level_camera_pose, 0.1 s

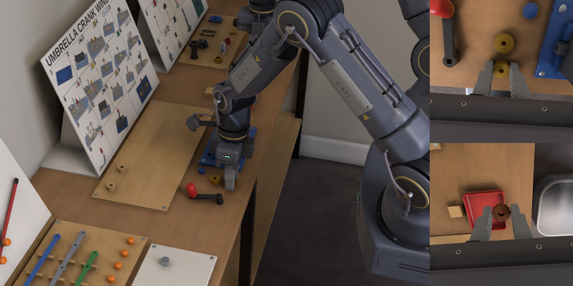R 126 900 1604, 0 100 0, 97 0 -26, 26. L 51 1001 1222, 0 100 0, 26 0 97, 23. Base. Camera 1010, 1 59 81, 100 -1 0
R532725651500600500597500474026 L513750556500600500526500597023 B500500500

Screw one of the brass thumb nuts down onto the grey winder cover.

R532725651500600500597500474017 L513749556500600500526500597017
